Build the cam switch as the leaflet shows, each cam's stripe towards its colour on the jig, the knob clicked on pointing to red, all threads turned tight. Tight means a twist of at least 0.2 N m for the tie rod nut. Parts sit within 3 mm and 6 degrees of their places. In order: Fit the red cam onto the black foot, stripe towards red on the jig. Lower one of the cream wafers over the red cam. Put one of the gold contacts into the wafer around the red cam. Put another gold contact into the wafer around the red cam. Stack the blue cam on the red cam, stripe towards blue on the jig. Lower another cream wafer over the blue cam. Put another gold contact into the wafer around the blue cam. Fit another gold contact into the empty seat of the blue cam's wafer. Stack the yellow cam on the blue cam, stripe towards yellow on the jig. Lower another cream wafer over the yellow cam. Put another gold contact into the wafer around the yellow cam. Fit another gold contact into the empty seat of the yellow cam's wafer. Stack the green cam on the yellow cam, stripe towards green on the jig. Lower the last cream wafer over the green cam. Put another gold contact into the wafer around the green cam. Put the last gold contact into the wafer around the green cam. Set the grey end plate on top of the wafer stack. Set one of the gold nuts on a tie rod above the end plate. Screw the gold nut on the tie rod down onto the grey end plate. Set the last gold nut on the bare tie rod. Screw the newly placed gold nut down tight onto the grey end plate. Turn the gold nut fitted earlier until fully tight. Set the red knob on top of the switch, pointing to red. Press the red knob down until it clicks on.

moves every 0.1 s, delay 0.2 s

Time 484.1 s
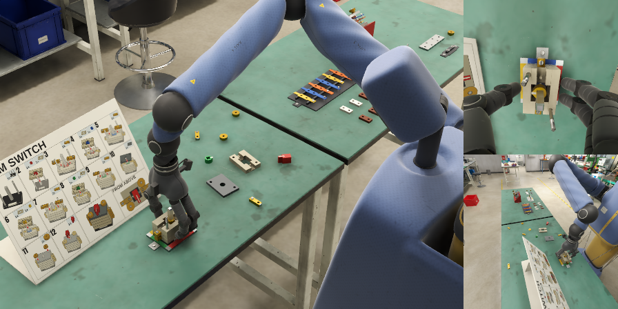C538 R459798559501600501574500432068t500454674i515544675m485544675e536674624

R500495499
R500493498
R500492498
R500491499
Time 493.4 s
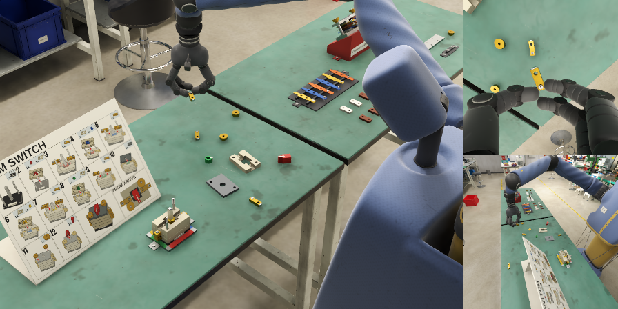C538 R467780679498600503400498504001t500486659i515514662m485505658e574675652

R492499437501469500500e494489491
R492499438501469500500e492490490
R492499438502469500500e490489488
R492498438502470500500e487489486
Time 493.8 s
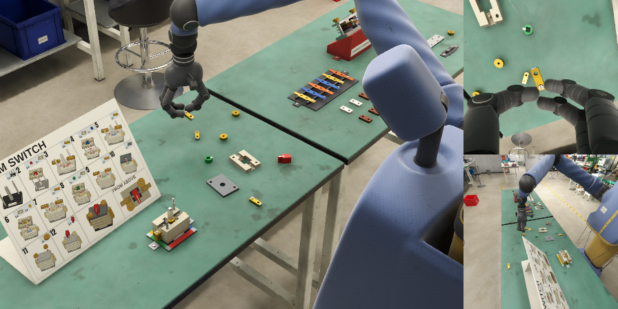C538 R463780653496600505409499459001t500486659i515514662m485505658e574668649

R492498437502470500500e485489485
R492498438502470500500e483489483
R492499438502470500500e481489481
R492499438502470499500e479490479
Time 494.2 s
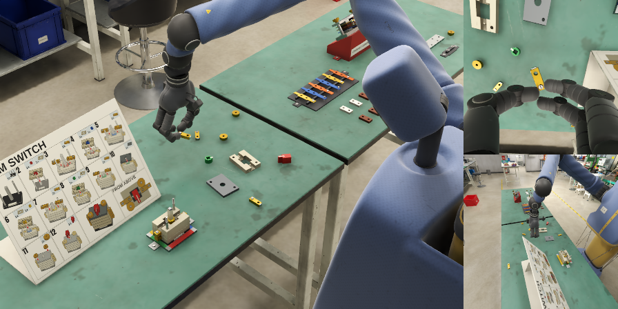C538 R460780626494600507436501423001t500486659i515514662m485505658e569662642

R492498438503471499500e478490477
R492498439503472499500e477490475
R492499439503473499500e476490473
R493499439503474499500e475490471
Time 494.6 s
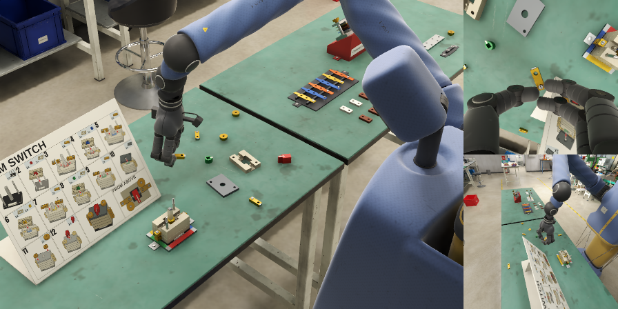C538 R456780600492599508475506403001t500486659i515514662m485505658e560656632

R493499439503476499500e475492469
R492499439502479499500e475494468
R492498439502480499500e475495467
R493499445502483499500e477496469
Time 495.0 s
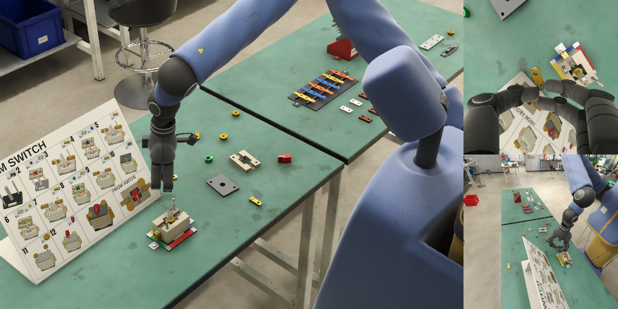C538 R452780574490599510513511402001t500486659i515514662m485505658e549651618

R494501451501487499500i500490494m500499500e479498472
R496507465500491499500
R497513479500495500500
R499521491500498500500
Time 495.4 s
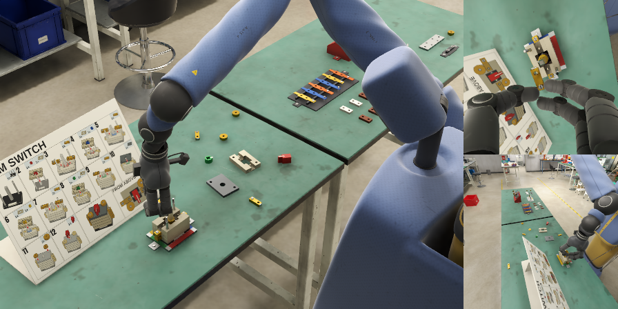C538 R449780552489599510535513407000t500486659i515514662m485504658e539648604

R500527496500499500500
R501523499
R501516499
R501507499
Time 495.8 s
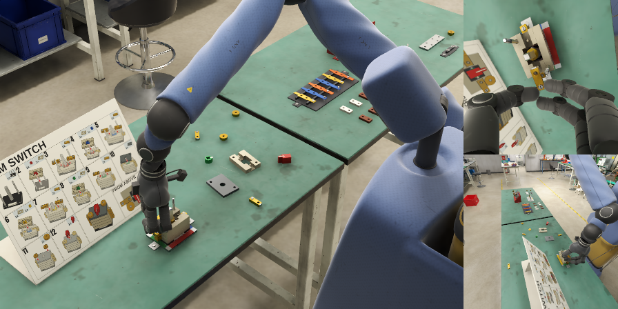C538 R449790548490599510539514409000t500486659i515514662m485504658e533653601

hold
hold
hold
hold
hold
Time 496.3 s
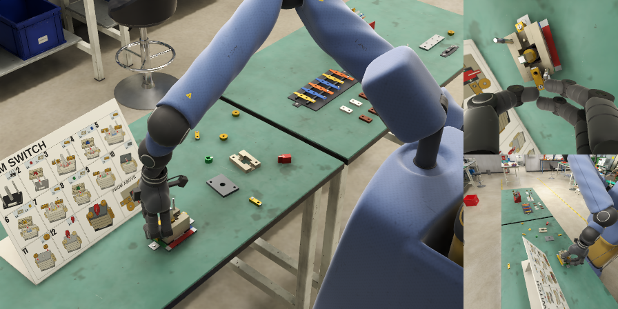C538 R449793548489599510539514409000t500486659i515514662m485504658e531656602

R500500500
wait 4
R500499499500499500500
R499500500500498500500
R499502500
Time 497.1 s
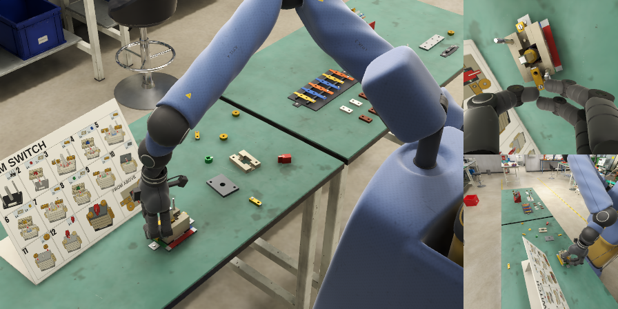C538 R449794549489599510539514409000t500486659i515514662m485504658e531656602

R500503499e498501499
R501502498
R502500497500500500500
R502501499499500498500
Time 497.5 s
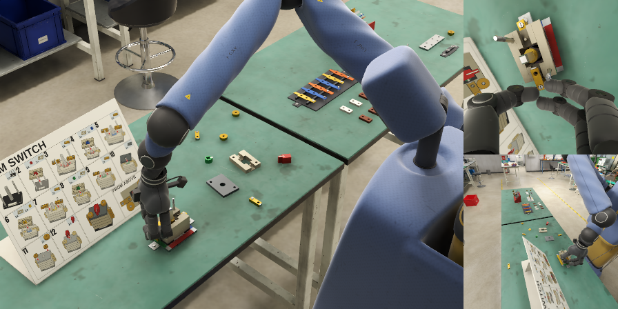C538 R448795549489599510540513410000t500486659i515514662m485504658e531656602

R501501501497500497500
R501501501497500497500
R500501501498500498500
R499501499498500498500
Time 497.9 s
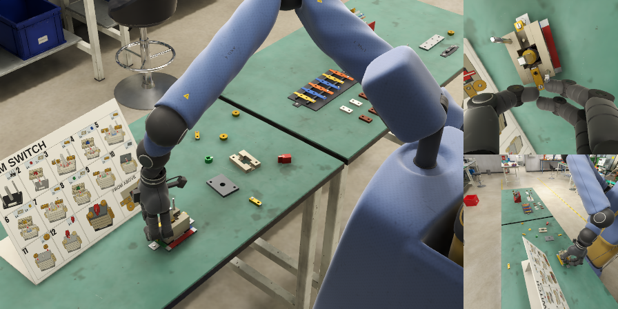C538 R449796549492599507541510409000t500486659i515514662m485504658e531657603

R498501498498500498500
R499501499
R501501499500500499500
R501500499
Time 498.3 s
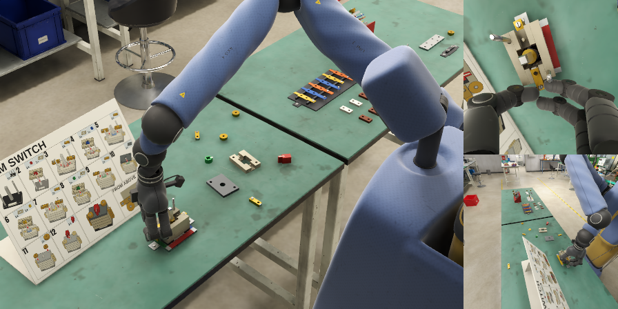C538 R448797549495600504541506409000t500486659i515514662m485504658e530659605

hold
hold
R500499499t500505497
R499499498t500502499i500495498
R498498497t500499500i500501500
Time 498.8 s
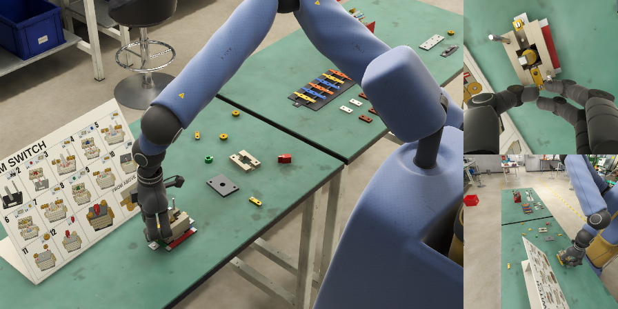C538 R449797549496600504541506409000t500486659i515514662m485504658e530660605

R498496496t500498500i500502500m500502500
R497491495t500497500i500504500m500504500
R497486495t500494500i500506500m500511501
R498483497t500495499i500504499m500512501
